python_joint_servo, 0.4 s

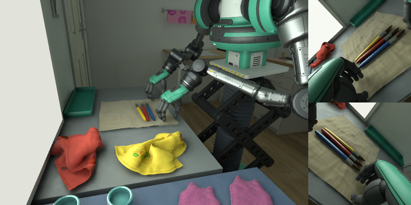R joints 0 42 -40 134 -3 -74 50, 343 -119 750, 0 -1 -100, 99 10 0, 31, tips 14 24 125, 21 70 126, 4 71 125, -13 71 121, -27 73 109. L joints 1 33 -42 132 -7 -77 48, 343 83 750, -1 -1 -100, -100 10 1, 32, tips 15 -23 124, 21 -70 125, 4 -71 126, -12 -71 121, -27 -73 109. Torso joints 238. Base. Camera 562 718 1089, -22 -89 -39, -97 23 2
right.servo_j([0.002, 0.734, -0.693, 2.347, -0.049, -1.296, 0.880])
right.gripper.move(0.031)
right.move_thumb(0.014, 0.024, 0.125)
right.move_index(0.021, 0.070, 0.126)
right.move_middle(0.004, 0.071, 0.125)
right.move_ring(-0.013, 0.071, 0.121)
right.move_little(-0.027, 0.073, 0.109)
left.servo_j([0.009, 0.580, -0.730, 2.308, -0.127, -1.351, 0.833])
left.gripper.move(0.032)
left.move_thumb(0.015, -0.023, 0.124)
left.move_index(0.021, -0.070, 0.125)
left.move_middle(0.004, -0.071, 0.126)
left.move_ring(-0.012, -0.071, 0.121)
left.move_little(-0.027, -0.073, 0.109)
torso.move(0.238)
base.move(0.000, 0.000, 0.000)

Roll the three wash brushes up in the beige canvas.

right.servo_j([0.007, 0.726, -0.696, 2.324, -0.050, -1.281, 0.877])
right.gripper.move(0.032)
right.move_thumb(0.015, 0.024, 0.125)
left.servo_j([0.015, 0.574, -0.730, 2.285, -0.126, -1.336, 0.831])
